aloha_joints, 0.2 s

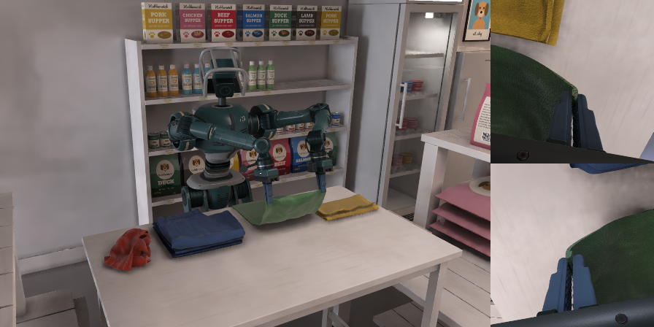R joints 109 13 -114 69 -78 69 -36, 603 -61 1054, 28 1 -96, -96 0 -28, 4. L joints 109 30 -111 77 -84 71 -44, 606 183 1055, 28 1 -96, 96 0 28, 4. Torso joints 432. Base. Camera 1919 -830 1723, -84 43 -33, 45 89 1
[1.895, 0.528, -1.945, 1.350, -1.466, 1.238, -0.768, 0.04, 1.906, 0.222, -1.984, 1.211, -1.368, 1.213, -0.634, 0.04, 0.432, 0.000, 0.000, 0.000]

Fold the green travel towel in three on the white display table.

[1.836, 0.478, -1.949, 1.242, -1.506, 1.176, -0.806, 0.00, 1.845, 0.175, -1.996, 1.094, -1.407, 1.160, -0.680, 0.00, 0.432, 0.000, 0.000, 0.000]
